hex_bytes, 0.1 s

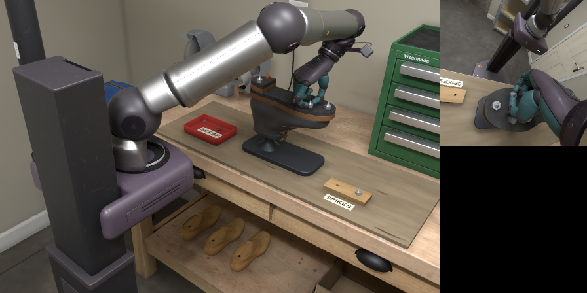R 246 513 1067, -1 100 0, -88 -1 -48, 4, tips 17 33 107, 18 60 108, 7 44 75, -10 40 66, -21 39 60. Base. Camera 727, 1 51 86, 100 -1 0

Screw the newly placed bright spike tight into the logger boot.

7FA8038058027FDA40FFF80B81D7EB80B7DD7E78008007E58017FF7E87FF8017F4800800800
